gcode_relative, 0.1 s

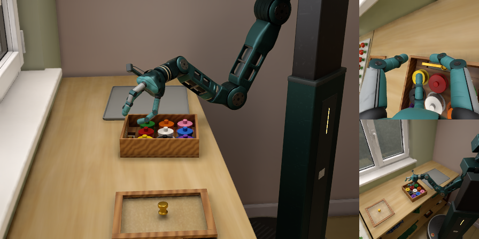R 229 573 118, 9 73 -67, 24 -67 -70, 55, tips 0 -36 152, 31 18 153, -31 18 153. Base. Camera -879 1620 710, 61 -70 -37, -76 -65 0

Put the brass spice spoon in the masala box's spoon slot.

G91 G1 X1.3 Y0.7 Z-0.5 A-1.1 B-1.1 C2.8 S77.4
